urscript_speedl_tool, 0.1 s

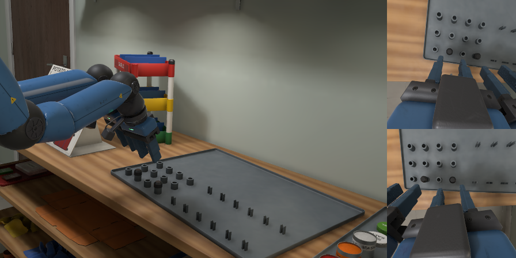R -100 397 1126, 28 90 34, 77 0 -64, 40. L -166 396 1214, 35 90 27, 62 -1 -78, 40. Base. Camera 527, 2 27 96, 100 -6 0

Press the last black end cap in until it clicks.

speedl(in_tool([-0.043, -0.002, 0.099, 0.01, -0.02, -0.04]), a=5) # right
rq_move(146) # right
speedl(in_tool([-0.046, -0.004, 0.097, 0.00, 0.00, 0.00]), a=5) # left
rq_move(145) # left
set_base([0.000, 0.000, 0.00])
